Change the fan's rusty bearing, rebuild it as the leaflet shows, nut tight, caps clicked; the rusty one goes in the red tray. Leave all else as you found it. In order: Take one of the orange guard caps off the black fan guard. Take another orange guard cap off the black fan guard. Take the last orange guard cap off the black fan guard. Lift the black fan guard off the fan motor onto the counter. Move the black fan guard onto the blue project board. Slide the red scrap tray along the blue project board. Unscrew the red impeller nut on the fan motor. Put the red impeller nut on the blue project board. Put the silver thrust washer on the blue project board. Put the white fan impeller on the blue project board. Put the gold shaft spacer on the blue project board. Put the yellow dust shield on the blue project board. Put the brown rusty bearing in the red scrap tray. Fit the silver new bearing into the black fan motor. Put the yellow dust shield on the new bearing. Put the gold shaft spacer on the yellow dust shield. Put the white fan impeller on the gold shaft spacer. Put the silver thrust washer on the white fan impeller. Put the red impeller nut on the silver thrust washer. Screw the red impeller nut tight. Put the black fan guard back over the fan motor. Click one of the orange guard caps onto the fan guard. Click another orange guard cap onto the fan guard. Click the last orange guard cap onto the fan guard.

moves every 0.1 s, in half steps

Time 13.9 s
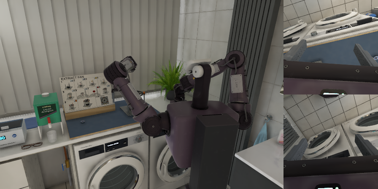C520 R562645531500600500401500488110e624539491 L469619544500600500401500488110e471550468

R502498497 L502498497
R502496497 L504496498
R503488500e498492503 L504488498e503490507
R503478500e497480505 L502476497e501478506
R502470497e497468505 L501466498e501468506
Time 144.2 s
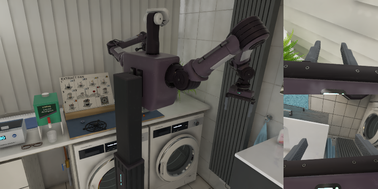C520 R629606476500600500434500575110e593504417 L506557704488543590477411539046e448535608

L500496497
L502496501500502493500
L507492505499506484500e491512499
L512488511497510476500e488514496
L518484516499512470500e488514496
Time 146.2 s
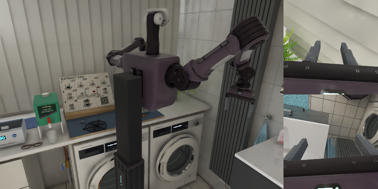C520 R629606476500600500434500575110e593504417 L502565710490545589463415539046e446556610

L436574504475474521500
L441578497471476521500
L453572491472482519500
L464564489474486516500e565568509
L463564486472488515500e570582501
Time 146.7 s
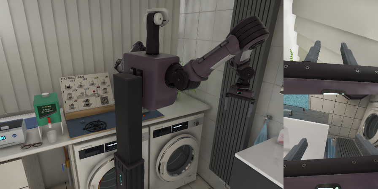C520 R629606476500600500434500575110e593504417 L487586711464562570470421554046e461572614

L456578483465488514500e559564500
L448578483465490514500e541538497
L444578482465490514500e523520499
L440572481466490513500e510502503
L440568477469492510500e502492504
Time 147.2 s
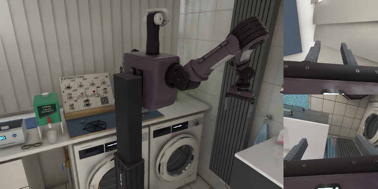C520 R629606476500600500434500575110e593504417 L473607707450575543473439575046e470582614

L444568472469494510500
L447568467467492508500
L448566463468492507500
L451564458470492504500
L454564455470492504500
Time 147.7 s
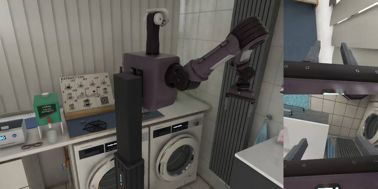C520 R629606476500600500434500575110e593504417 L458627698443581515471463588046e470580614

L456560451472492502500
L462554451474492501500e504488505
L470544456479492502500
L479528468486494502500
L490514480493498500500
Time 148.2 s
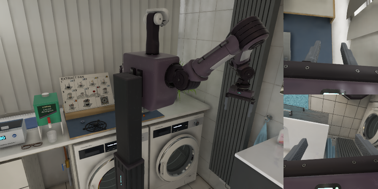C520 R629606476500600500434500575110e593504417 L450640688441581496466480592046e470579615

hold
hold
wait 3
L502496497
hold
L501498496
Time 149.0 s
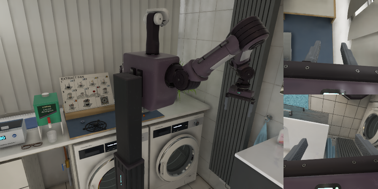C520 R629606476500600500434500575110e593504417 L450640688441581495466480592046e470579615

hold
hold
hold
R498510496e505512503 L499508494e503512500
R500528497e505530503 L501524496e503528500
R500542497e505542503 L501540496e503540500
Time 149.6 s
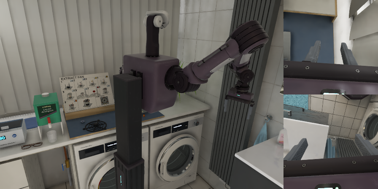C520 R629611476500600500434500575110e593507417 L450644688442581495466480592046e470582615

R501548496e507544505 L500546497e503544500
R501548496e507542505 L500546497e501544498
R498544496e505540503 L501540496e503542500
R498538496e502538504 L499536494e502540501
R498528496e498536503 L498526496e503536502
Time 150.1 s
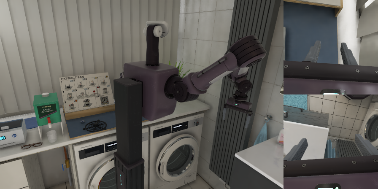C520 R629623476500600500434500575110e594519417 L450657688441581495466480592046e470594615

R500512497e496522502 L498510496e503522502
hold
hold
hold
hold
